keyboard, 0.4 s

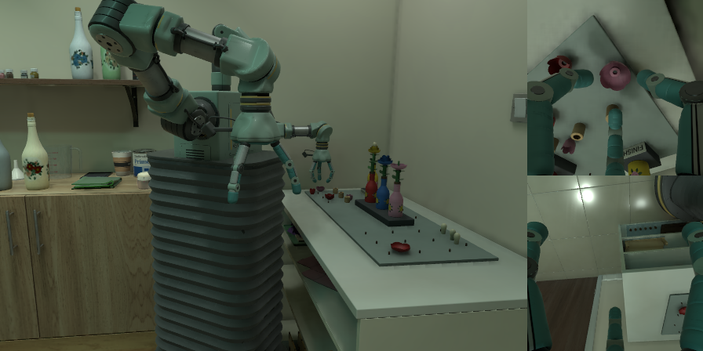R -16 171 773, 0 100 0, 47 0 88, 142, tips 0 -82 147, 71 41 147, -71 41 147. L 282 379 1919, 0 100 0, -3 0 100, 54, tips 0 35 147, 30 -17 146, -31 -17 147. Base. Camera 451, 0 19 98, 100 -1 0

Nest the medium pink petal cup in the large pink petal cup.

L> f10
